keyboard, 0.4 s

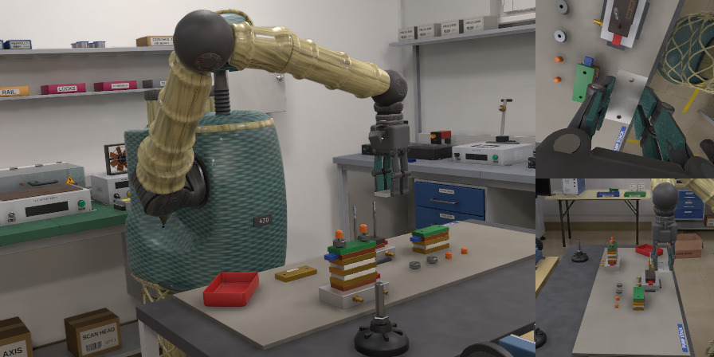R 279 255 1457, 0 100 0, -56 -1 83, 38. Camera 410, -1 15 99, 100 6 0

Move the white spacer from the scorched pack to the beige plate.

> d18 f85 w22 x38
